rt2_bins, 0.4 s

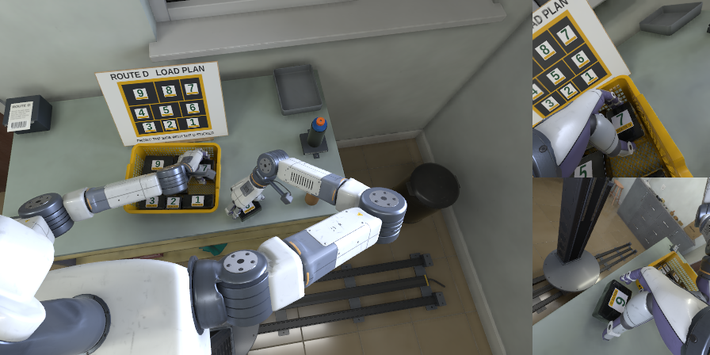R 335 -243 43, 0 0 -100, -39 92 0, 96, tips 15 -10 124, 24 103 125, 6 104 126, -10 40 66, -22 39 60. L 484 -114 37, -3 -18 -98, -99 14 0, 70, tips 14 -5 124, 23 -90 126, 6 -90 125, -10 -43 56, -22 -42 51. Base. Camera 46 -255 1052, 35 -6 -93, -15 -99 1

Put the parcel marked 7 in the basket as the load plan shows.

0 128 128 125 128 128 128 26 128 130 128 128 128 128 128 124 128 128 128 128 128 128 128 128 128 130 127 127 128 50 127 151 129 129 115 128 128 114 129 128 128 128 128 128 128 128 128 128
